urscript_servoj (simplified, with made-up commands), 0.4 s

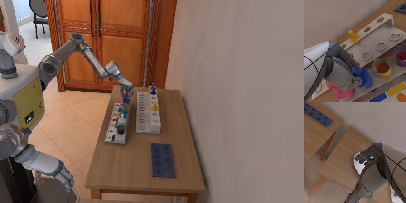R joints -15 89 38 130 -97 78 -143, 406 -388 226, 0 0 -100, 100 0 0, 104, tips 9 -10 133, 25 112 135, 7 113 135, -11 113 131. L joints 49 102 -67 131 52 -43 69, 539 435 119, -1 -6 -100, -100 -7 1, 7, tips 16 -36 134, 26 -60 136, 6 -58 134, -11 -47 60. Torso joints 706. Base. Camera 728 -884 908, 0 86 -52, 99 6 10
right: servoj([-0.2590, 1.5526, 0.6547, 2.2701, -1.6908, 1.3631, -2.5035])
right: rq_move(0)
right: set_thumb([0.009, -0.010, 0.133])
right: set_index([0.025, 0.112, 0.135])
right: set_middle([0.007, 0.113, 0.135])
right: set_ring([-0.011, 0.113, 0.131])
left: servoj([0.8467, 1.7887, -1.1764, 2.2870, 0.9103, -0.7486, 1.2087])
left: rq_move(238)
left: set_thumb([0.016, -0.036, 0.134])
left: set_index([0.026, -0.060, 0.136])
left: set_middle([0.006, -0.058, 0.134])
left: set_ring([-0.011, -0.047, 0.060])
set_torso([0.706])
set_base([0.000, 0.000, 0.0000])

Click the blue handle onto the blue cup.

right: servoj([-0.2575, 1.5557, 0.6520, 2.2693, -1.6902, 1.3614, -2.5021])
left: servoj([0.8428, 1.7830, -1.1795, 2.2816, 0.9057, -0.7470, 1.2093])
left: rq_move(225)
left: set_thumb([0.016, -0.032, 0.134])
left: set_index([0.026, -0.063, 0.136])
left: set_middle([0.006, -0.061, 0.134])
left: set_ring([-0.011, -0.046, 0.061])
set_base([0.000, 0.000, -0.0002])
